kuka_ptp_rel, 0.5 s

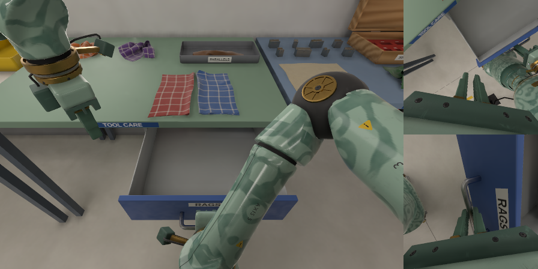R joints 104 -8 -133 124 -164 95 29, 355 -11 760, 52 0 -85, 85 1 52, 12. L joints 128 49 -104 114 -107 108 -20, 458 218 1015, 0 0 -100, -74 -68 0, 13. Torso joints 248. Base. Head 0 46. Camera 186 0 1283, 69 0 -72, 0 -100 0

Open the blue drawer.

R: PTP_REL {A1 -0.58, A2 0.14, A3 -0.07, A4 -0.65, A5 0.24, A6 -0.30, A7 -0.11}
R: GRIP(25.8)
L: PTP_REL {A1 -0.09, A2 -0.07, A3 -0.04, A4 -0.13, A5 -0.01, A6 -0.05, A7 -0.04}
